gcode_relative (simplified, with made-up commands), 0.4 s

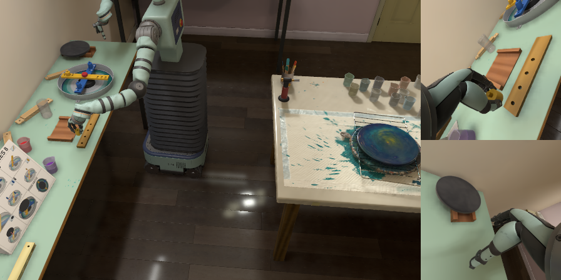R 474 -139 165, 0 1 -100, 71 -70 0, 81, tips 13 -10 103, 18 89 104, 3 90 105. L 311 681 99, 0 1 -100, -94 34 0, 20, tips 13 -23 104, 18 -55 105, 3 -55 105. Base. Camera -535 1916 1376, 10 -70 -71, -99 -14 0

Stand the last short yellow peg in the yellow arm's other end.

T2 G91 G1 X5.1 Y-41.3 Z53.4 A-0.2 B-0.4 C0.0 S4.8
T2 M100 (thumb) 0.7 -6.8 -2.8
T2 M100 (index) -0.3 4.0 -1.8
T2 M100 (middle) 0.6 2.2 -0.7
